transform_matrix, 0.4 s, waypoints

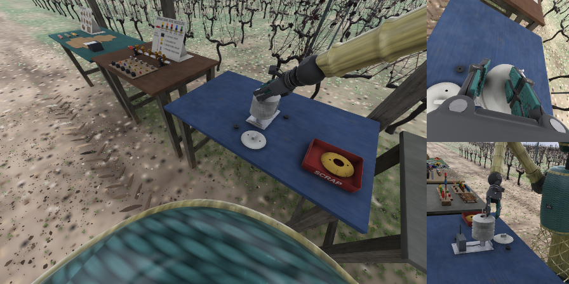R 768 62 204, 43 58 -69, 89 -39 23, 42. Base. Camera 121 30 557, 60 26 -76, 40 -92 0
matrix: 0.134 0.891 0.434 0.768 0.713 -0.390 0.582 0.062 0.688 0.232 -0.688 0.204; gripper: 0.042
base: 0.000 0.000 0.000

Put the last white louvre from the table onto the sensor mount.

matrix: 0.135 0.891 0.433 0.769 0.713 -0.391 0.582 0.062 0.688 0.230 -0.688 0.203; gripper: 0.054
